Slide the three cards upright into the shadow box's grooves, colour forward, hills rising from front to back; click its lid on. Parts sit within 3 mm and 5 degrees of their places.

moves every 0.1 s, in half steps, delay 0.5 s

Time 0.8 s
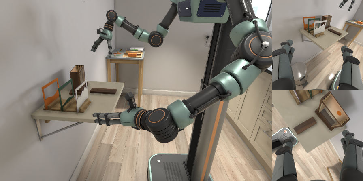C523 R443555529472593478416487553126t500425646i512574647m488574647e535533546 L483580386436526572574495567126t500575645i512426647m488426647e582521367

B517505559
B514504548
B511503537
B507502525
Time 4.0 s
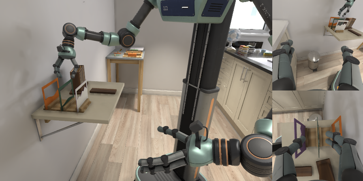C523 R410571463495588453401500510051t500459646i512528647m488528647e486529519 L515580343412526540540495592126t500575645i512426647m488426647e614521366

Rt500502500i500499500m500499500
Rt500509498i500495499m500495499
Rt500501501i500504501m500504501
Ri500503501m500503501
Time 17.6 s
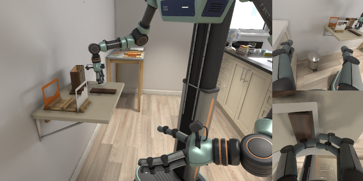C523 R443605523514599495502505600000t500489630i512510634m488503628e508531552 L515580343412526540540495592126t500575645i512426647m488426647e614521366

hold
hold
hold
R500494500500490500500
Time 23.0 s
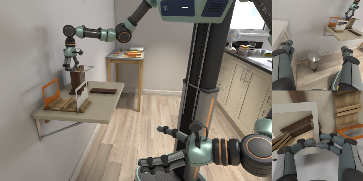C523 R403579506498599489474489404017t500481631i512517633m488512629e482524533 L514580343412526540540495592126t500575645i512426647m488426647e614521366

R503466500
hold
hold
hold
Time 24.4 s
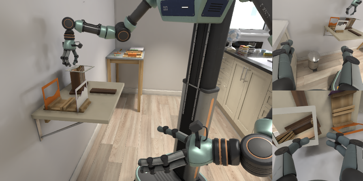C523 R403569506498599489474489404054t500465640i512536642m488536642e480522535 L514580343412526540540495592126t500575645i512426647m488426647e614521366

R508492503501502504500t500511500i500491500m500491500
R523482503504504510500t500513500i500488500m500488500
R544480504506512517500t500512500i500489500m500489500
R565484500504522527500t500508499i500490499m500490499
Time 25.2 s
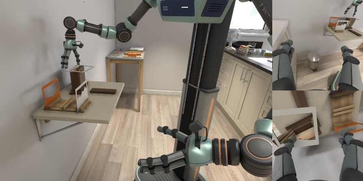C523 R405568506494599491473489404114t500434646i512565647m488565647e483523537 L514580343412526540540495592126t500575645i512426647m488426647e614521366

R545520508462560550500t500507500i500488500m500489500
R533516518458556551500t500508500i500488500m500489500
R527514524458550551500t500508500i500488500m500489500
R524510527459540550500t500509500i500488500m500488500
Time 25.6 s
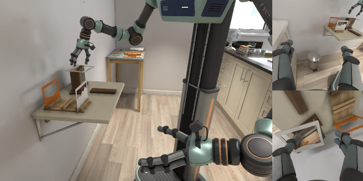C523 R419566506469595496455482413093t500443646i512553647m488554647e502529550 L515580343412526540540495592126t500575645i512426647m488426647e614521366

R525512528462532547500t500509500i500488500m500488500
R524514521469520540500t500511500i500493500m500487500
R524520518475514534500t500512500i500495500m500494500
R520524517480510528500t500512500i500496500m500495500
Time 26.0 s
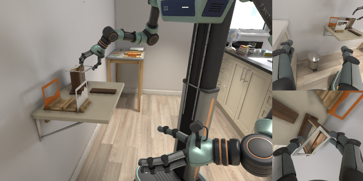C523 R428570508435576495438443447071t500451646i512538647m488541647e529530559 L515580343412526540540495592126t500575645i512426647m488426647e613521366

R518530516486506525500t500506500i500499500
R513530516490506524500t500503499i500495499m500494499
R507526516493504521500t500506500i500499500m500499500
R500516517494502523500t500505499i500497499m500497499
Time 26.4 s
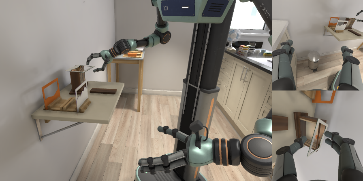C523 R433572513413549496453414480046t500462646i512525647m488527647e548528559 L515580343412526540540495592126t500575645i512426647m488426647e613521366

R496508516496500527500t500501500i500501500m500501500
R497500508494494528500t500501500
R500496500493488530500t500501500
R503494494493486524500
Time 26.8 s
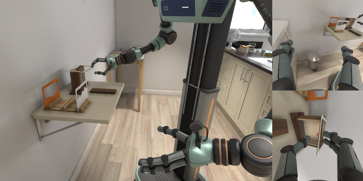C523 R437578516405531497469405492032t500472646i512522647m488521647e556528554 L515580343412526540540495592126t500575645i512426647m488426647e613521366

R506494492493486516500
R506494494496492510500
hold
hold
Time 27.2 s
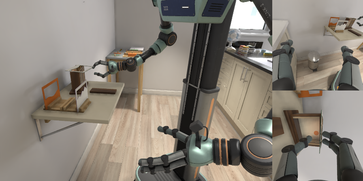C523 R437581519401513495487401496027t500476645i512521646m488520646e555530551 L515580343412526540540495592126t500575645i512426647m488426647e613521366

hold
hold
R483500506499498499500
R469502509
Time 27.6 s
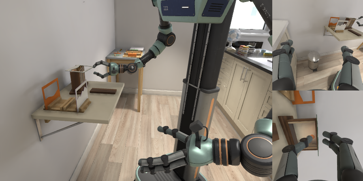C523 R437579517401500487500400499027t500477645i512521646m488521647e553531550 L515580343412526540540495592126t500575645i512426647m488426647e613521366

R463502509
R465502507
R473502507
R482500504
R489500503
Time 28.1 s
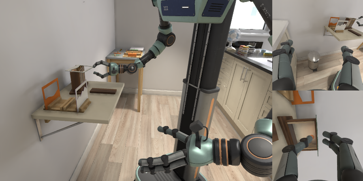C523 R436579517401500486500400500027t500477645i512521646m488521647e552531551 L515580343412526540540495592126t500575645i512426647m488426647e613521366

R494500503
R497500503
hold
hold
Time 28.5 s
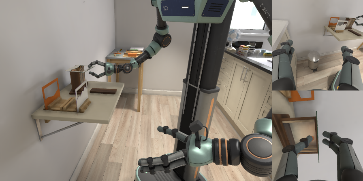C523 R429580518401500486500400500027t500477645i512521646m488521647e546533551 L514580343412526540540495592126t500575645i512426647m488426647e613521366

hold
R504498501t500505500i500496500m500495500
R504496501
Rt500505500i500496500m500495500
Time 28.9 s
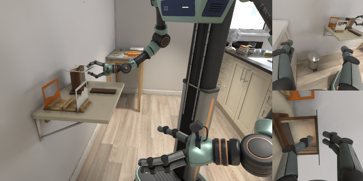C523 R427580519401500486500400500027t500477645i512521646m488521647e544533551 L515580343412526540540495592126t500575645i512426647m488426647e613521366

Rt500505500i500496500m500495500
R501500501t500505500i500496500m500495500
Rt500505500i500496500m500495500
Rt500505500i500496500m500495500
Rt500505500i500496500m500495500
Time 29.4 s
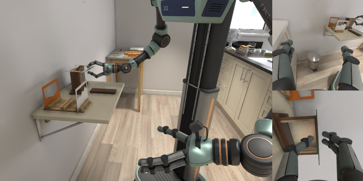C523 R427580519401500486500400500021t500481645i512519646m488518647e545533551 L515580343412526540540495592126t500575645i512426647m488426647e613521366

Rt500505500i500496500m500495500
Rt500505500i500496500m500495500
Rt500499500i500496500m500499500
Rt500499500i500495500
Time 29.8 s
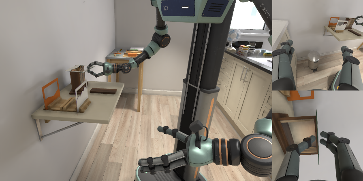C523 R427580519401500486500400500010t500486645i512515646m488512647e545533551 L515580343412526540540495592126t500575645i512426647m488426647e613521366

Ri500495500
Rt500504499i500499500m500496499
R501496501t500508496i500498498m500493497
R501482501t500512495i500495497m500491496
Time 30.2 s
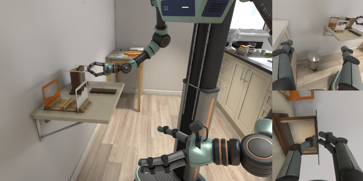C523 R427580519401500486500400500001t500491646i512510646m488508647e545533551 L515580343412526540540495592126t500575645i512426647m488426647e613521366

R500468503500502500500i500493497m500491496
R496464516492514497500i500493497
R493468530482526493500
R492472540477534492500
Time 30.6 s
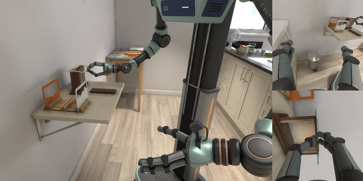C523 R427580519401500486500400500000t500490646i512507647m488507647e545533551 L515580343412526540540495592126t500575645i512426647m488426647e613521366

R489472548477540492500
R486476557479542490500
R484482561483542486500
R483488562484542479500
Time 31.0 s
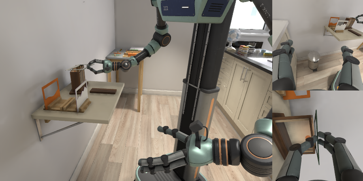C523 R427575520401501490499400503000t500492645i512507646m488506647e546532553 L515580343412526540540495592126t500575645i512426647m488426647e613521366

R482492561486542475500
R480496551490538467500
R477498545491532460500
R473498533494524455500
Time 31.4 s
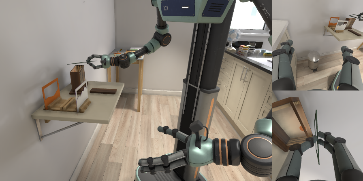C523 R425569530402508516496402519000t500492645i512507646m488506647e546531554 L515580343412526540540495592126t500575645i512426647m488426647e613521366

R467494521493516451500
R462486507493506445500
R460476497493498445500
R458464489490488445500
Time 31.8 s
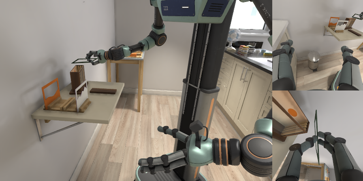C523 R421568543414527542485406531000t500492645i512507646m488506647e538531557 L515580343412526540540495592126t500575645i512426647m488426647e613521366

R456454482486478446500
R458444475480468449500
R462440470476464453500
R469434463469458458500
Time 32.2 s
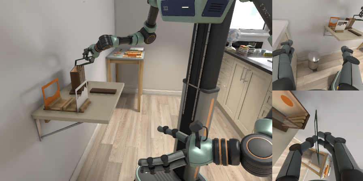C523 R414567548435557550457418538000t500492645i512507646m488506647e519528562 L515580343412526540540495592126t500575645i512426647m488426647e613521366

R477436458463454463500
R491440455458452469500
R507452456453454470500
R524466459449454472500
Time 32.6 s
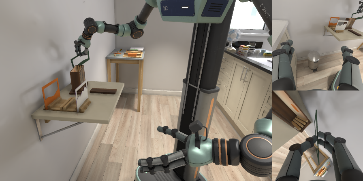C523 R405559544456583535425445535000t500492645i512507646m488506647e499518564 L514580343412526540540495592126t500575645i512426647m488426647e614521366

R537482463450460473500
R538494473462472476500
R534504483473482482500
R521506493486492492500
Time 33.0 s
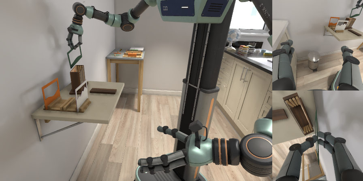C523 R400546535475597501405475517000t500492645i512507646m488506647e486507566 L514580343412526540540495592126t500575645i512426647m488426647e614521366

hold
hold
R503498500
hold
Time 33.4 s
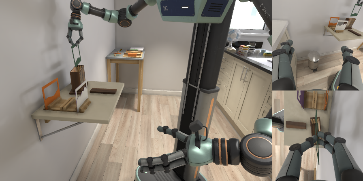C523 R406541527499594465400496493000t500492645i512507646m488506647e482502568 L515580343412526540540495592126t500575645i512426647m488426647e614521366

hold
Rt500509496i500492496
hold
R504498499
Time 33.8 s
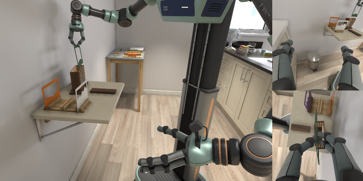C523 R409542525504591459401500490000t500492645i512507646m488506647e483502568 L514580343412526540540495592126t500575645i512426647m488426647e614521366

hold
hold
hold
R503500503499500504500
R504502504499500510500
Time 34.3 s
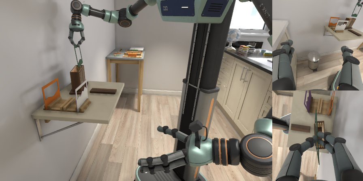C523 R409542525504591459401500490000t500492645i512507646m488506647e483502568 L514580343412526540540495592126t500575645i512426647m488426647e614521366

R506508503499502513500
R507514501497502511500
R506514500
R503512500
R501512499499500501500
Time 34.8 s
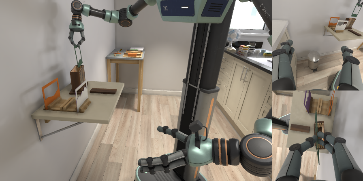C523 R409543525502591459401497490000t500492645i512507646m488506647e483501569 L514580343412526540540495592126t500575645i512426647m488426647e614521366

R501512501
R503508506
R503506506
R503510503
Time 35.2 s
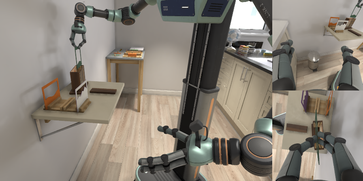C523 R410545525496591458401491491000t500492645i512507646m488506647e488499574 L515580343412526540540495592126t500575645i512426647m488426647e614521366

R504518499503500500500
R504536493507500501500
R503552489507500501500
R503572492506500500500
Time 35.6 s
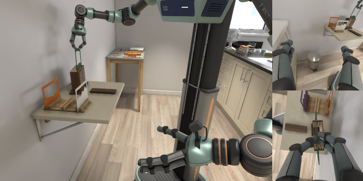C523 R409548526495590457401491491000t500492645i512507646m488506647e488500574 L514580343412526540540495592126t500575645i512426647m488426647e614521366

R503582497
R503578500
R504562501
R504540501
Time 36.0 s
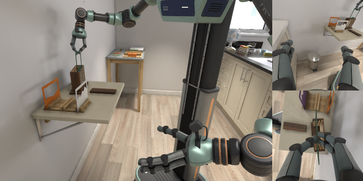C523 R410554525495592460401490491000t500492645i512507646m488506647e489503572 L514580343412526540540495592126t500575645i512426647m488426647e614521366

R504522501
R503510500
R503502500
hold
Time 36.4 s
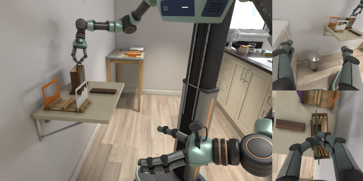C523 R410571524495592461401491490000t500492645i512507646m488506647e490512565 L514580343412526540540495592126t500575645i512426647m488426647e614521366

hold
R501496501t500504498i500496498m500495498
R503494500t500501500i500499500m500499500
R503494500t500499500i500501500m500502500
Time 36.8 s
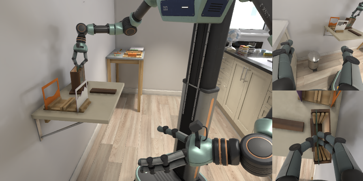C523 R410575524495592462401491490000t500492645i512507646m488506647e490515562 L514580343412526540540495592126t500575645i512426647m488426647e614521366

R503494500t500497500i500503500m500503500
R503494500t500496499i500504499m500504499
R501490501t500492500i500508500m500509500
R504472501t500489500i500514500m500514499
R500454494i500510501m500510500
R487454462500502500500t500494500i500505500m500505500
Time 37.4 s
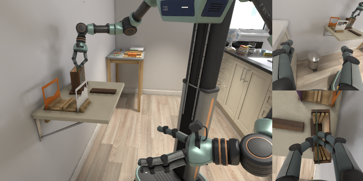C523 R410575524495592462401491490000t500491646i512509647m488508647e490515562 L514580343412526540540495592126t500575645i512426647m488426647e614521366

R475468421497504497500
R466482398496508496500
R463492393496510496500
R465500394494512494500
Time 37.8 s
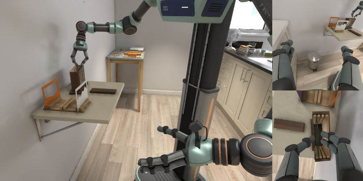C523 R410571524495592462401491490020t500482645i512519646m488519647e490514564 L514580343412526540540495592126t500575645i512426647m488426647e614521366

R467502394493512496500
R469504398493512496500
R466506398493514496500
R465510397493512496500
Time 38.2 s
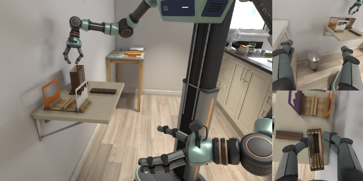C523 R404565507496592460400493495026t500478645i512521646m488521647e484517553 L514580343412526540540495592126t500575645i512426647m488426647e614521366

R469514404494510497500
R477516426
R486516455500504500500
R496508482500502500500
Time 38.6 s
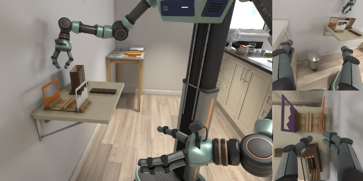C523 R396566484496590456400497504026t500478645i512521646m488521647e477520532 L514580343412526540540495592126t500575645i512426647m488426647e614521366

R501502496
R501498504
hold
hold
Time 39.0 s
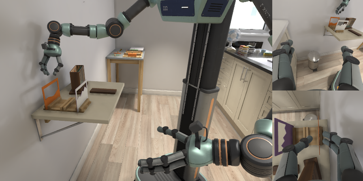C523 R389570465495588453400500510027t500478645i512521646m488521647e470515514 L514580343412526540540495592126t500575645i512426647m488426647e614521366

hold
hold
hold
R500498506
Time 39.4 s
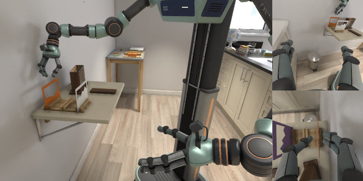C523 R389571464495588453401500511027t500478645i512521646m488521647e469514511 L515580343412526540540495592126t500575645i512426647m488426647e614521366

hold
hold
hold
R503512500t500505500i500496500m500495500
R503526500
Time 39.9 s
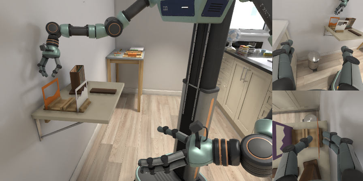C523 R389571464495588453401500511027t500478645i512521646m488521647e469514511 L514580343412526540540495592126t500575645i512426647m488426647e614521366

R503540503t500505500i500496500m500495500
R503544503t500505500i500496500m500495500
R503536503t500505500i500496500m500495500
R501522501t500505500i500496500m500495500
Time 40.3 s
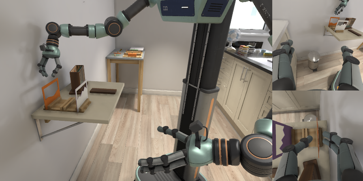C523 R389571464495588453401500511026t500478645i512521646m488521647e469513511 L514580343412526540540495592126t500575645i512426647m488426647e614521366

R501508501t500505500i500496500m500495500
Rt500505500i500496500m500495500
Rt500505500i500495500m500494500
Rt500505500i500495500m500494500
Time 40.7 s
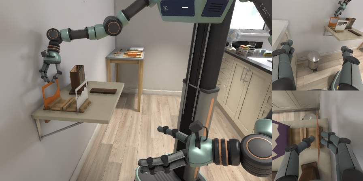C523 R389580464495588453401500511014t500484645i512516646m488515647e468512510 L514580343412526540540495592126t500575645i512426647m488426647e614521366

Rt500500501i500495500m500499499
Rt500499500i500495500
R503500500t500503499i500499500m500496499
Rt500508496i500498498m500493498
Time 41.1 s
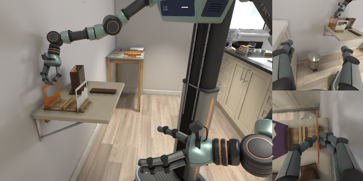C523 R389582464495588453401500511003t500490645i512512646m488509647e467511509 L514580343412526540540495592126t500575645i512426647m488426647e614521366

Rt500512494i500495497m500491497
Rt500513494i500493497m500490496
Rt500512495
Rt500511495
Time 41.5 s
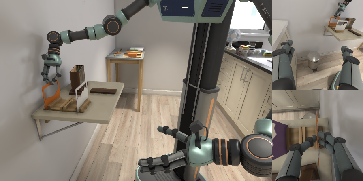C523 R389582464495588453401500511000t500490646i512507647m488508647e467511509 L515580343412526540540495592126t500575645i512426647m488426647e614521366

R504494501m500489495
R504486501
R503472503
R501458504
R503444506
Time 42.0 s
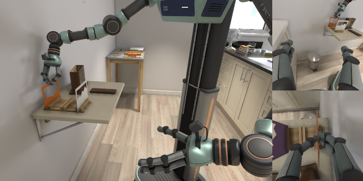C523 R389582464495588453401500511000t500493645i512507646m488507647e467511509 L514580343412526540540495592126t500575645i512426647m488426647e614521366

R504434507499498499500
R506422520497496500500
R510410535499496501500
R517416554499494501500
